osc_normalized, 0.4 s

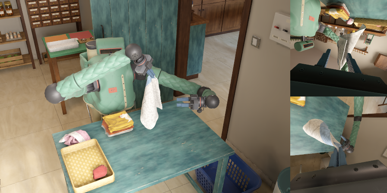R 670 6 493, -1 57 -82, -41 75 52, 3. L 705 179 269, -56 -82 -7, 83 -56 0, 50. Base. Camera 1937 -736 1282, -74 40 -54, 48 87 -1

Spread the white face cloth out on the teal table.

[0.000, 0.000, 0.000, 0.000, 0.000, 0.000, 0.96, 0.000, 0.000, 0.000, 0.000, 0.000, 0.000, 0.08, 0.000, 0.000, 0.000]
